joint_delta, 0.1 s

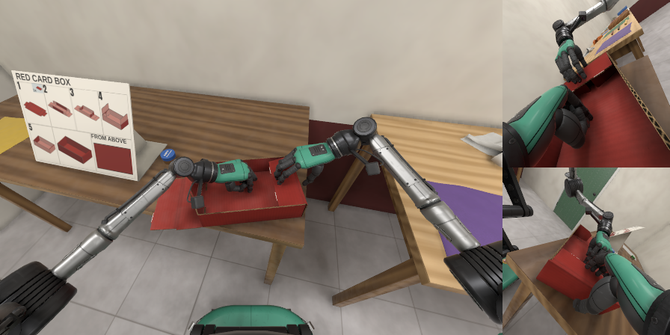R joints 38 35 -28 87 94 -85 -73, 472 -130 858, -2 27 -96, -10 96 27, 71, tips 16 10 125, 21 94 125, 4 96 124, -12 91 122, -28 90 109. L joints 30 31 -39 96 81 -51 -52, 474 5 815, 11 -37 -92, -25 89 -39, 0, tips 21 -44 80, 18 -45 123, 6 -43 74, -10 -40 66, -22 -39 60. Torso joints 255. Base. Head 0 42. Camera 129 0 1306, 66 0 -75, 0 -100 0

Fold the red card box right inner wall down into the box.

R512500482503472498517491t500504500i500491500m500495501r500499500l500498501 L499499497490499498493500t501500500i503512494m500500500r500500500l500500500 E499500
